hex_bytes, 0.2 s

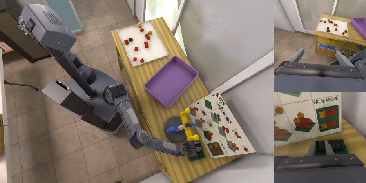R 488 1121 -6, 83 53 15, 17 0 -99, 30. L -547 839 810, 67 62 41, 52 0 -86, 110. Base. Camera 1156, 2 94 35, 100 -2 0

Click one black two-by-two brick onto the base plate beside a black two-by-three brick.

7F380A80F800800800FFF800800800800800800000800800800
